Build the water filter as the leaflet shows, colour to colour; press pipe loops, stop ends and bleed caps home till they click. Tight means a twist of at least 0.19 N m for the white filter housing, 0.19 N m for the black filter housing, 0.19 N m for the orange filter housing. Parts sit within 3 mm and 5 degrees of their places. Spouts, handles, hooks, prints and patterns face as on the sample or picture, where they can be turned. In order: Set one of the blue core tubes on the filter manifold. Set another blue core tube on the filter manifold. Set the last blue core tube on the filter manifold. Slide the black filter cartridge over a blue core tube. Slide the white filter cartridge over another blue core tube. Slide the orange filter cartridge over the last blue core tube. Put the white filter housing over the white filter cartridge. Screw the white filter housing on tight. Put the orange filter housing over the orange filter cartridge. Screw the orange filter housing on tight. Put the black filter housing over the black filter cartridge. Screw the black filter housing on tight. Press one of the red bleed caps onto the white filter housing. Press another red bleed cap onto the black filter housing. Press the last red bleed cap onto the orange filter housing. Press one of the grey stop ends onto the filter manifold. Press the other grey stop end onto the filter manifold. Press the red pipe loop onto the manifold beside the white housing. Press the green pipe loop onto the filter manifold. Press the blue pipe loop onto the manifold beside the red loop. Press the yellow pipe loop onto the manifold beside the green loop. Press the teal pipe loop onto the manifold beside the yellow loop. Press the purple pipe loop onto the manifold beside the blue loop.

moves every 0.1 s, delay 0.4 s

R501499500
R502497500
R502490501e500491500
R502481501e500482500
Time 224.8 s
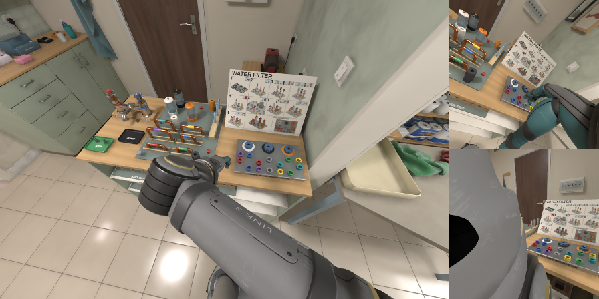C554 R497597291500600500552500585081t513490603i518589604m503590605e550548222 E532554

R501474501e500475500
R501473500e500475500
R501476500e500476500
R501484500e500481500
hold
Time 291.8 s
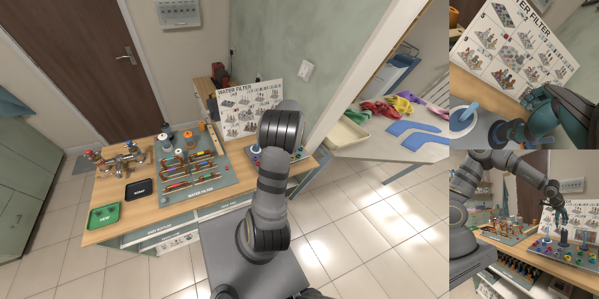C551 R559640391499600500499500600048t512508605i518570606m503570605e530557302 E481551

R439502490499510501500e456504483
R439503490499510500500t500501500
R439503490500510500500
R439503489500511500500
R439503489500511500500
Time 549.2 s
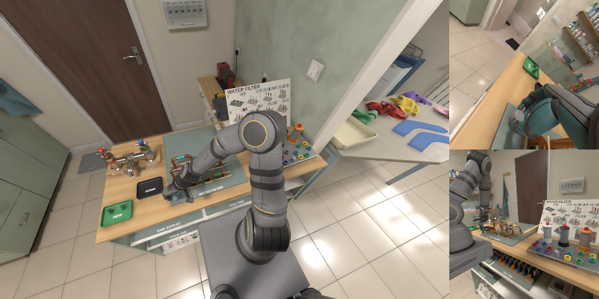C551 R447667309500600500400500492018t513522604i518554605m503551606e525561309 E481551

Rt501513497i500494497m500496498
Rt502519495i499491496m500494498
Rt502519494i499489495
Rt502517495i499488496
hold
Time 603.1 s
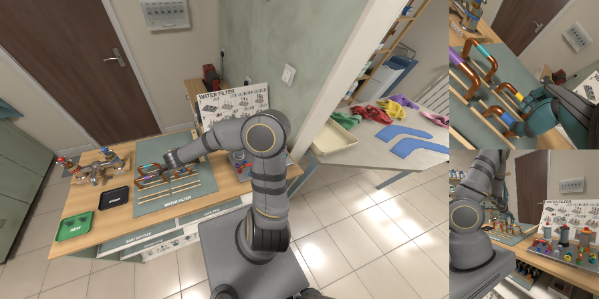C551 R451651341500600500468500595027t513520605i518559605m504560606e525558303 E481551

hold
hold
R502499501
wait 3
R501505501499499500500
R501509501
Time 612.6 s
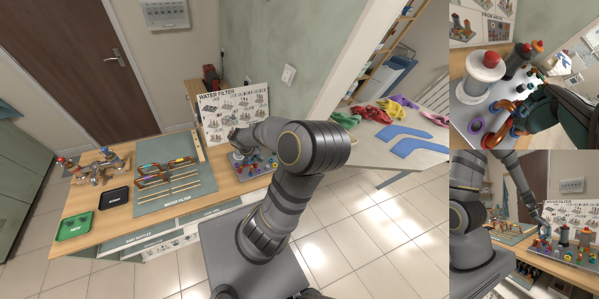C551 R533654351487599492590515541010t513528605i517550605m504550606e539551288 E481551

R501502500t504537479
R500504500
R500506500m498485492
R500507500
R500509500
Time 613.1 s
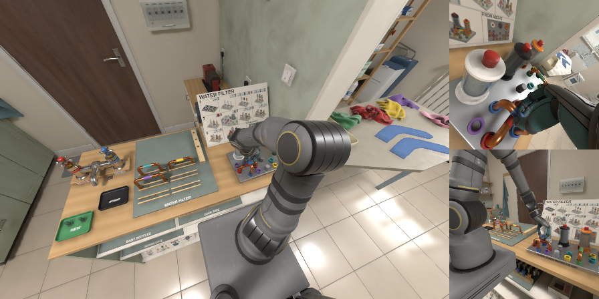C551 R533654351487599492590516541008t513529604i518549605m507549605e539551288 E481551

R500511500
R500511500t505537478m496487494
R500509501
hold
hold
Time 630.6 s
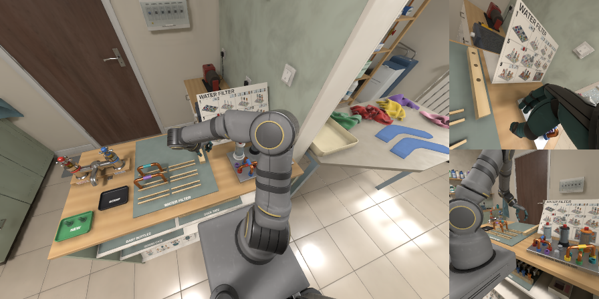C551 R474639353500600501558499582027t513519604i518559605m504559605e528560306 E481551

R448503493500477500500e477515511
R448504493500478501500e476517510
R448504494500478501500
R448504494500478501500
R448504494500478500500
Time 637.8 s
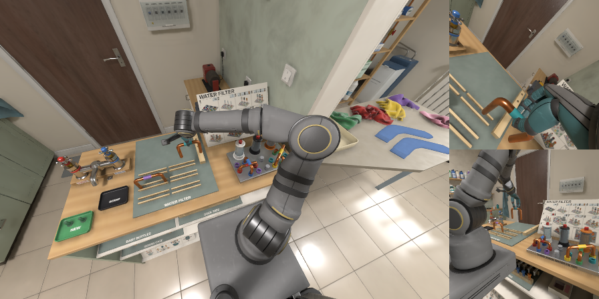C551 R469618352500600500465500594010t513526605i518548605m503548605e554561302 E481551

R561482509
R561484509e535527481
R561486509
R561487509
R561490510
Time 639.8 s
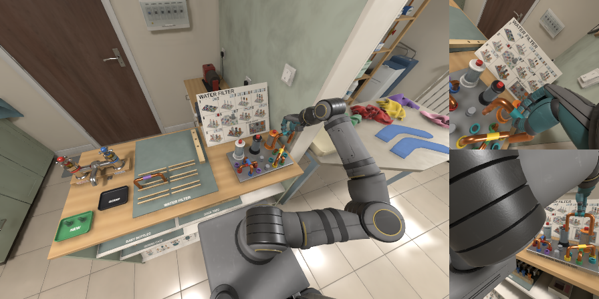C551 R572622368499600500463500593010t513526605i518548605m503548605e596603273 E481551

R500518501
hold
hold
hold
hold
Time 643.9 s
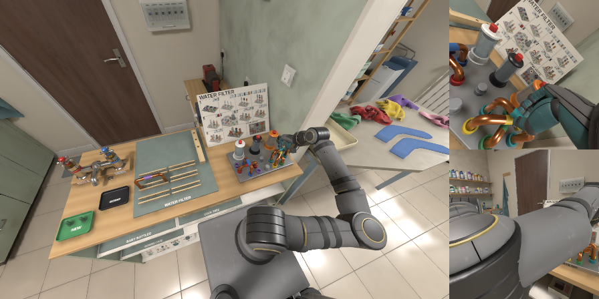C551 R575650369500600500460500592008t512527604i517547605m502547605e597619271 E481551

R500503501t504528487i499481491m501490495
R500498500t501510497i500495498m500498500
R500495500t500498500i500503500m500502501
R499492500t500498500i500503500m500503501
R497483500t500497500i500503500m500503500
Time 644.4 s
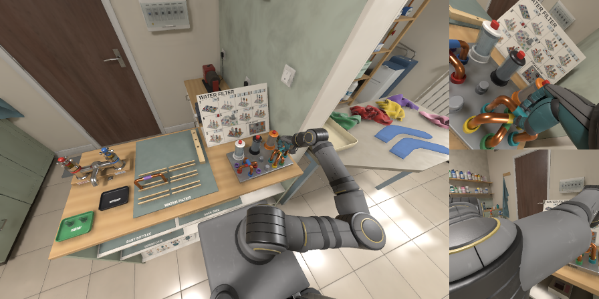C551 R575652369500600499460501592005t513529604i517546605m503546604e596620270 E481551

R491475499t500498500i500502500m500502500
R474477494t500495500i500505500m500506499
R455484490t500493500i500509500m501509499e501490498
R443491487500501500500t500495500i500507500e500490499
R439494487e500490503
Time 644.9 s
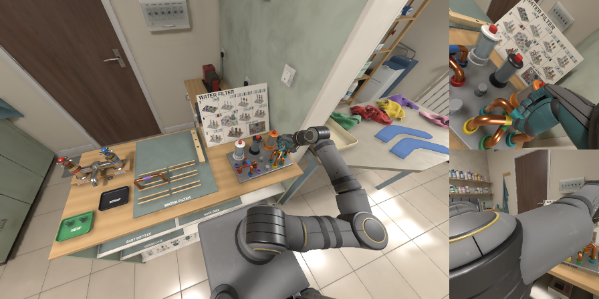C551 R575648368500600499460501592013t513525604i518551605m502550606e596618270 E481551

R439496486500501501500e499487507
R438497486500501501500e499485511
R438498486e497485519
R438498486e496483524
R439499487t500501500e494481529
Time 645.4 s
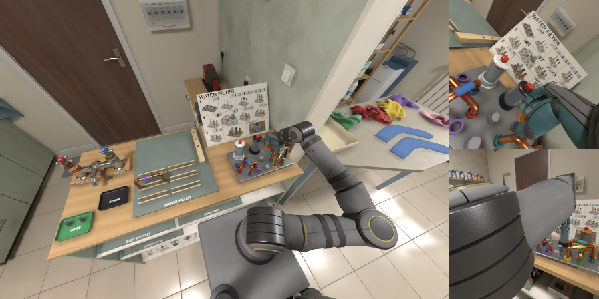C551 R551641362500600499461501592027t513519604i518559605m503559605e597610271 E481551

R439499487500501500500e492479534
R439500486e487478540
R438500486e483478544
R439500486500501501500e475477547
R439500487e469476548
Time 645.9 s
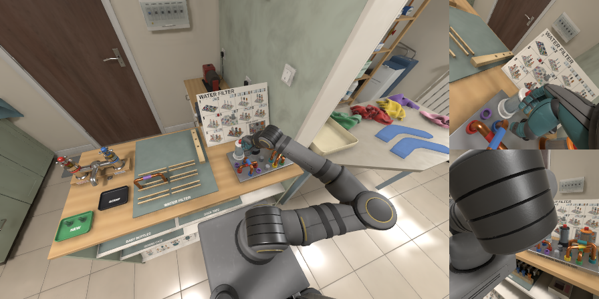C551 R522640355500600499462501593027t513519604i518559605m503559605e594601282 E481551

R439501486e462476548
R439501486500501501500e455478547
R439501486e449479543
R439501486500501500500e443481539
R438501486e439483534
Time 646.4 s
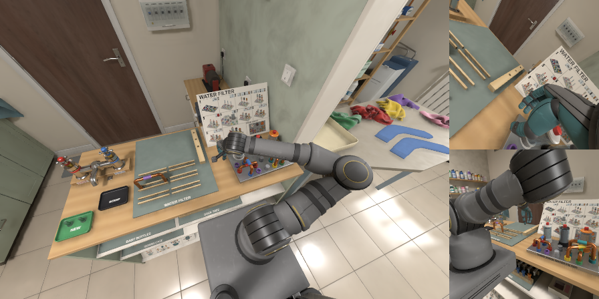C551 R497640349500600499463501593027t513520604i518559605m503559605e586593299 E481551

R438502486e437487529
R439502486501501501500e436491523
R439503486e435495517
R439503485e435499511
R439503485500500500500e436503507
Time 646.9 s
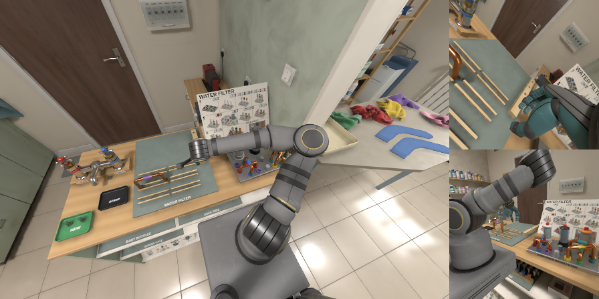C551 R469641342501600499465501594027t513520604i518559605m503559605e561583319 E481551

R439504485e437507502
R440505486500501501500e438510498
R444506486e444513494
R450507488e450514492
R461508491e461513491
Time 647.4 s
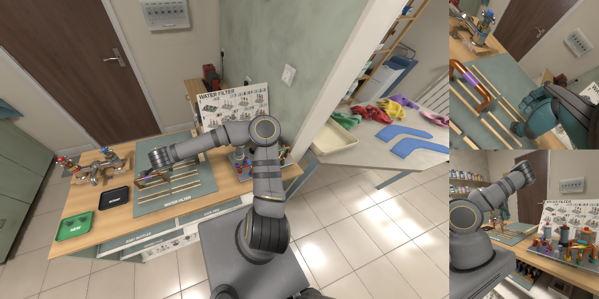C551 R441642335500600500466500594027t513520604i518559605m503559605e531581326 E481551

R473509494e472511493
R486506497
hold
R500500500
R501500500500500500500
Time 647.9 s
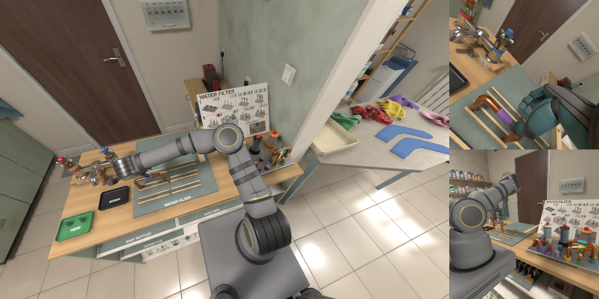C551 R417646329500600500467500594027t513520604i518559605m503559605e504587322 E481551

hold
hold
hold
hold
R502499500
hold
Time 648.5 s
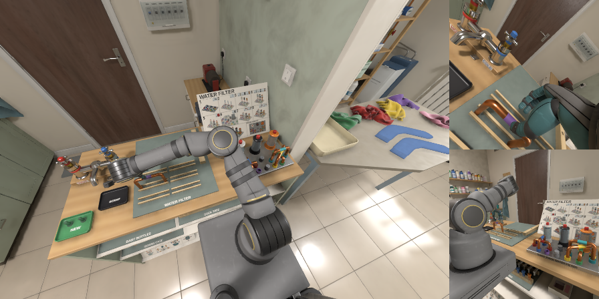C551 R415647329500600500467500594027t513520604i518559605m503559605e502588322 E481551

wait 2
R502503500
R503507500
R503510500
R502510500
R501510500
R501509500
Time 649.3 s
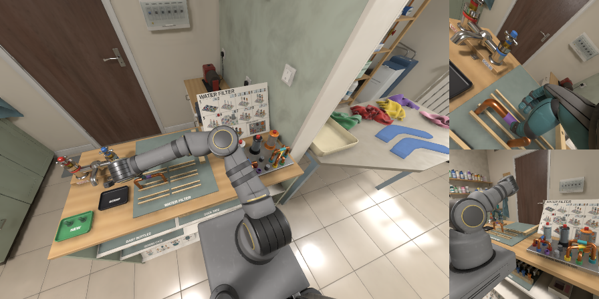C551 R415648328500600500467500594027t513520604i518559605m503559605e503588322 E481551

R501506500
hold
hold
hold
Rt500504500i500495500m500496500
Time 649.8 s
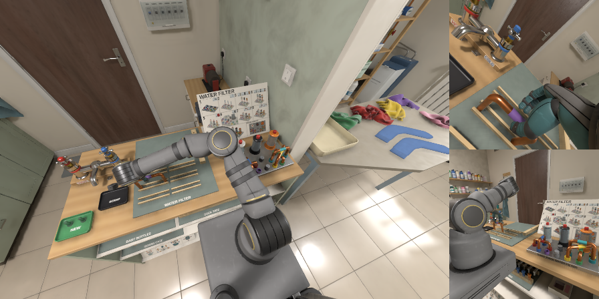C551 R416652328500600500467500594027t513520604i518559605m503559605e502589323 E481551

hold
Ri500494500m500496500
Rt500503500i500494499m500496500
Rt500503501i500494500m500496501
Rt500503500i500495500m500496500
Rt500504500i500496500m500495500
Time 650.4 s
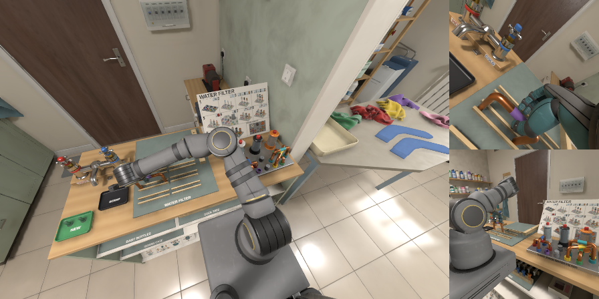C551 R416653328500600500467500594019t513523604i518554606m503556605e502589323 E481551

Rt500500499i500501500m500494500
Rt500499500
Rt500503499i500497499m500500499
Rt501510498i500493498m500500499
Rt501514496i499491497m501498498
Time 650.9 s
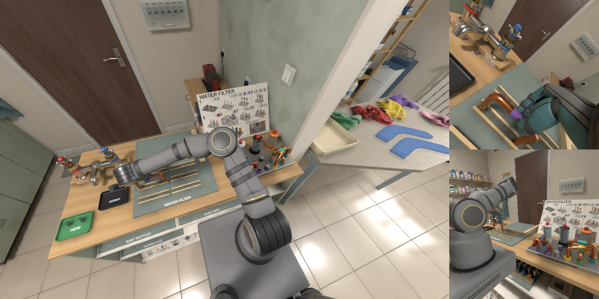C551 R416653328500600500467500594012t513525605i518550606m503550606e502589323 E481551

Rt501514496i499491497m501496498
hold
hold
hold
hold
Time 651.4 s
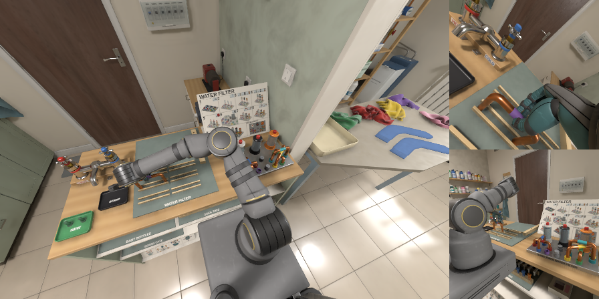C551 R416653328500600500467500594009t513527604i517548605m504549605e502589323 E481551

hold
R501499501
R501498501
R502493501500498500500
R504484501500496500500
R512478502500492500500e520490505
R523476504500486500500e536488509
R532478506500481500500e549488511
R537480507500478500500e556489509
R538481507500478500500e557493507
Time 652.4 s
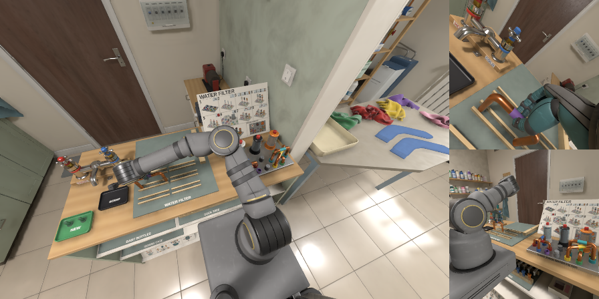C551 R417648329500600500462500593009t513527604i517548605m504549605e505587323 E481551

R539483507500478500500e558498504
R539484508500478500500e557503502
R539485508499477500500e556509499
R539485508499478500500e554514497
R540486507499478500500e551517494
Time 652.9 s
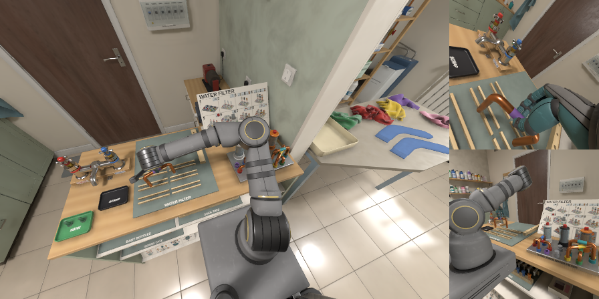C551 R431640331500600500437500578009t513527604i517548605m504549605e524583327 E481551

R540486507500478499500e547523494
R540487508500477499500e543525492
R540488508500477499500e538527491
R540489508500478500500e533528490
R540489508500478500500e528530491
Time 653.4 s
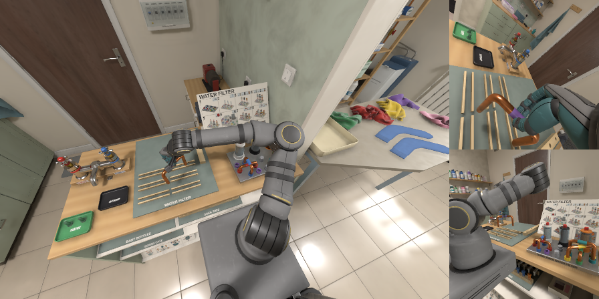C551 R449633335499600500414499551009t513527604i517548605m504549605e550587326 E481551

R540490508499478499500e522529492
R540491508499477499500
R540492508499477499500
R540492508500477499500
R541493507500478499500
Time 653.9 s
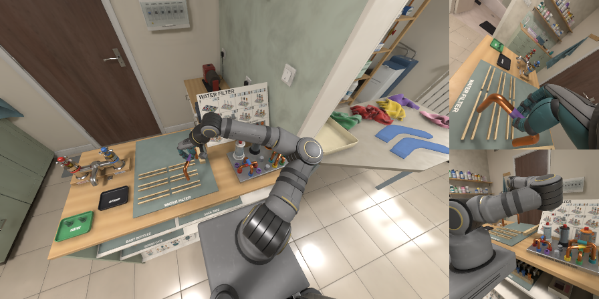C551 R469627339499600501401499514009t513527604i517548605m504549605e569603321 E481551

R541494507500478499500e507516495
R541495508499478499500t502512496m500497499e504515498
R541497508499477499500
R541498508499477498500
R541499508500477498500
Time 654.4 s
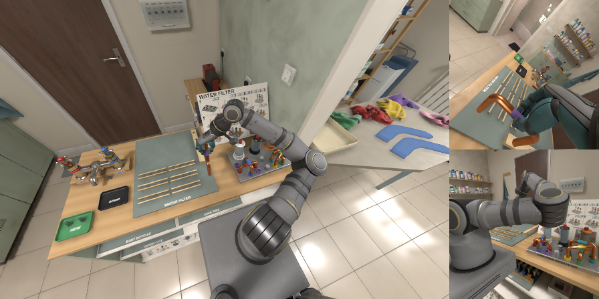C551 R486624342499600501402499482009t513527604i517548605m504549605e575610318 E481551

R541501508500477498500
R541504508499477499500
R540506508499477499500e510470488
R539509508499478499500e511462486
R539513508500478498500e509465486
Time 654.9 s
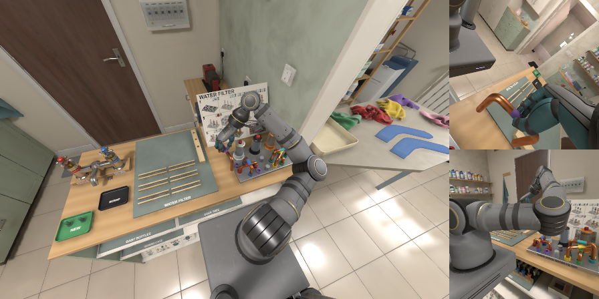C551 R505623345499600501414500449009t513527604i517548605m504549605e577615317 E481551

R536518507500478499500e503482493
R532524507500477499500e502487494
R526528505500478500500e501487495
R519530504500480500500e499487497
R511528502500483499500e497487499
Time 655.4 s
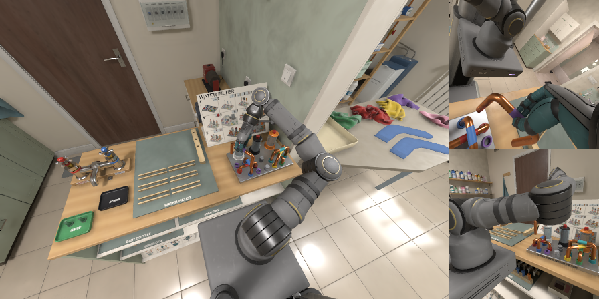C551 R525628349500600500440500420009t513527604i517548605m504549605e581604311 E481551

R505523501501486499500e495488502
R501516501501491499500e496490501
hold
R500502500500499500500
hold
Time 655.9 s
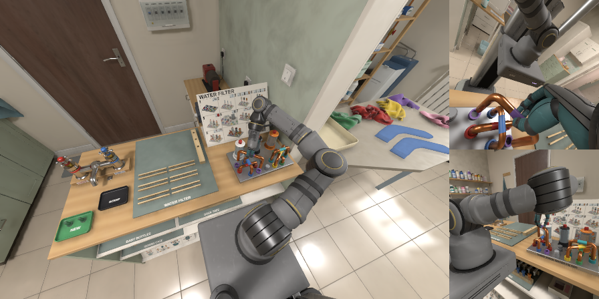C551 R533640351500600499465499406009t513527604i517548605m504549605e580600311 E481551

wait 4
R499500501
hold
R499500500
hold
hold
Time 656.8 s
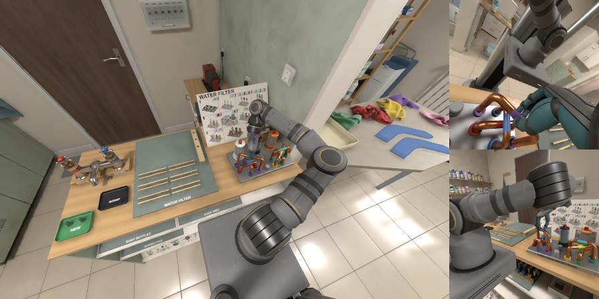C551 R533643351500600500470500404009t513527604i517548605m504549605e579598311 E481551

hold
R498500500498500500500
R497502500497500500500e496496503
R497504500497500500500e495493503
R499505500e497492500
R500506500e498494500
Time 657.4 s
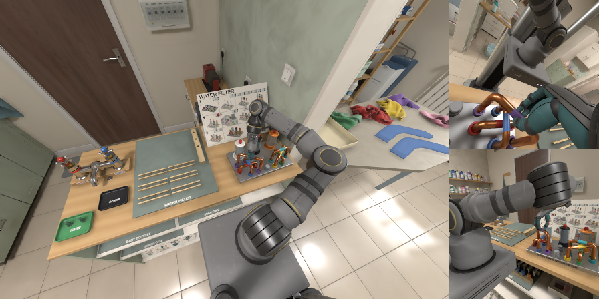C551 R533643351500600500470500404009t513527604i517548605m504549605e579598311 E481551

R500506500e498493499
R500506500e498494500
R500507500e497493500
R500506500e498495500
R500506500e498495500
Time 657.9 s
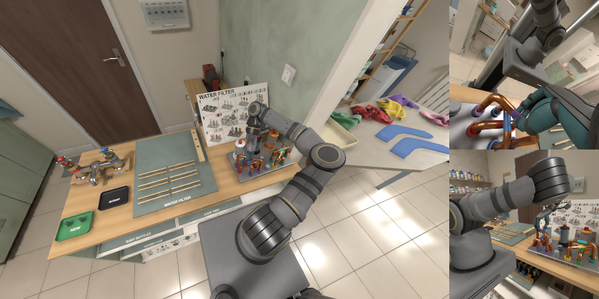C551 R532645351500600497470497405009t513527604i517548605m504549605e578595312 E481551

Re498497501
hold
hold
hold
Rt502515495i500488495m500496498
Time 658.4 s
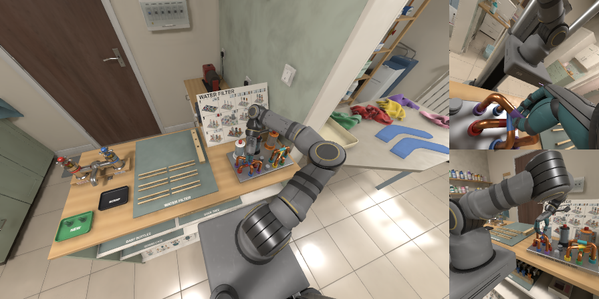C551 R532648350500600497470497405009t513527604i517548605m504549605e577593312 E481551

R500500500t504526489i499480491m500492497
R500501500t506535481i498474486m500488494
R500502500t505536481
R500504501t506536480i498475485
R500506501
R500508501i498474485m501489495
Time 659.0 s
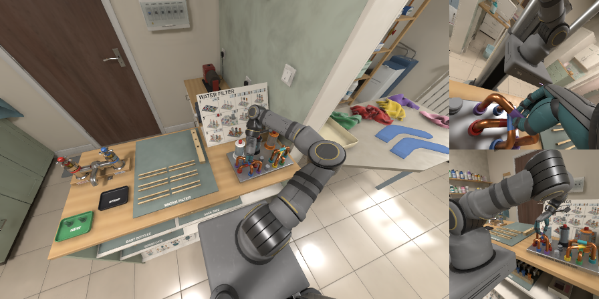C551 R532649350500600497470497405008t513527604i518547605m504548605e576592312 E481551

R500510501
R500512501t505537479i498475486m501488494
R500513501
hold
hold
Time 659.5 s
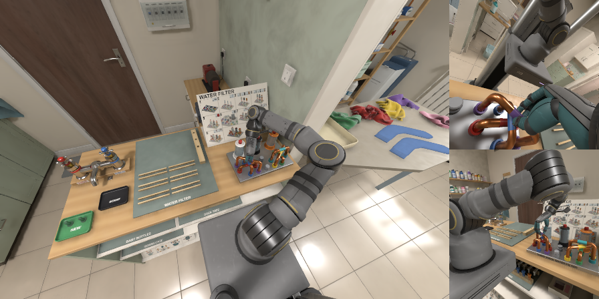C551 R532649351500600497471497404007t513528604i518547605m503548605e576593312 E481551

R500508501t502520492i499487494m502494497
R500504501t501500500i500499500m501500500
R500501501t500499500i500501500m500501500
R500497501t500499500i500502500m499502500
R500488501t500499500i500502500m499502500
R500477500t500498500i500502500m500502500e496484496
R501463496t500493500i500509500m500508500e494474491
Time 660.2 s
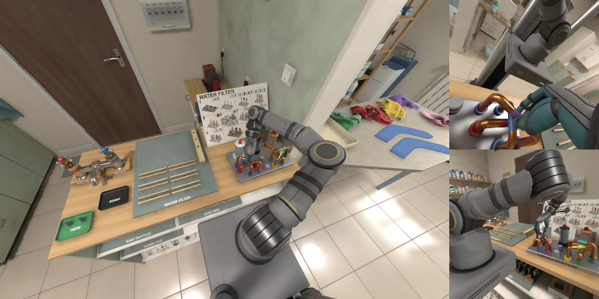C551 R532649351500600497471497404010t513526604i518548605m502549604e577592312 E481551

R503455492t500488500i500514500m501513501e492466485
R504454488i500513500m501513501e492465481
R505459486i500509500m502509500e494471480
R504468486m502504500
R504477489
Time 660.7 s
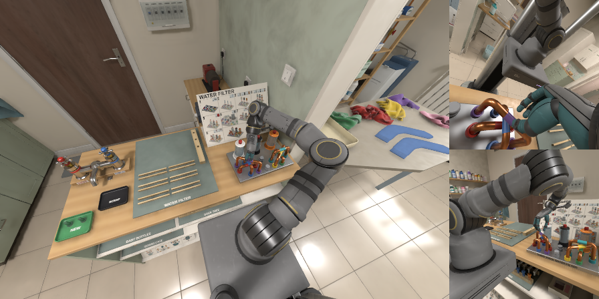C551 R533642350500600497470497405016t512523604i518552606m501552605e575588310 E481551

R502487493
hold
hold
hold
hold
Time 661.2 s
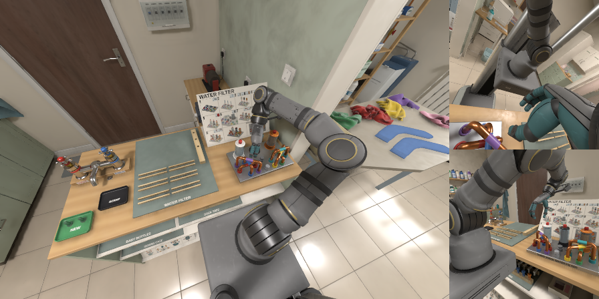C551 R535624344500600497470498405039t512513604i518566606m503565605e573575302 E481551

hold
hold
hold
hold
hold
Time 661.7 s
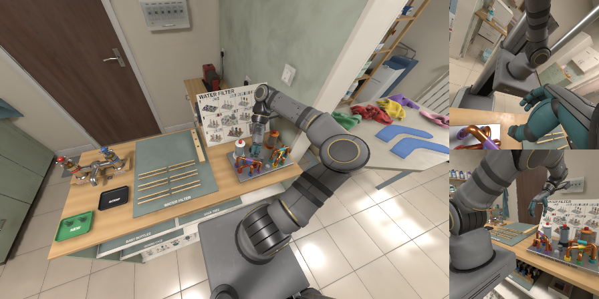C551 R535623343500600497470497405040t512513604i518566606m503565605e573575301 E481551

hold
hold
hold
hold
hold
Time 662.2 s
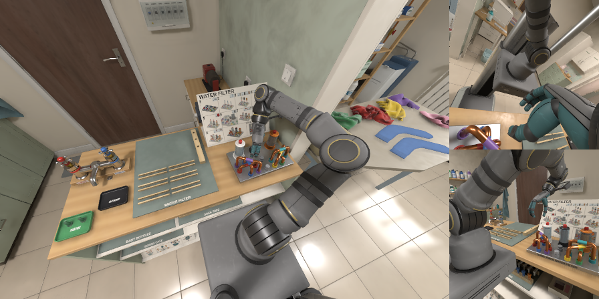C551 R535623343500600497470497405040t512513604i518566606m503565605e573575301 E481551

done
